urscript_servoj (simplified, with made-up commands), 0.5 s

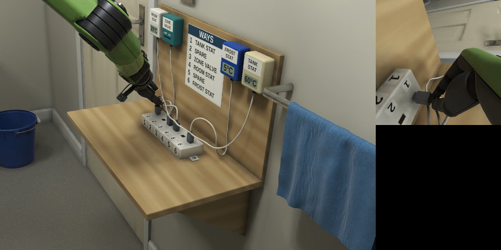R joints -27 51 81 -10 2, 368 -559 80, 26 -63 -73, 91 42 -4, 0, tips 12 40 124, 17 53 126, 6 44 70, -10 40 62. Torso joints 839. Camera -921 -513 621, 90 -10 -43, -9 -99 6
servoj([-0.4672, 0.8967, 1.4222, -0.1764, 0.0385])
rq_move(255)
set_thumb([0.012, 0.040, 0.124])
set_index([0.017, 0.053, 0.126])
set_middle([0.006, 0.044, 0.070])
set_ring([-0.010, 0.040, 0.062])
set_torso([0.839])

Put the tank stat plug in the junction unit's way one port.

servoj([-0.4630, 0.8818, 1.4008, -0.1605, 0.0234])
set_thumb([0.017, 0.060, 0.116])
set_index([0.020, 0.033, 0.116])
set_middle([0.006, 0.044, 0.065])
set_ring([-0.010, 0.041, 0.058])
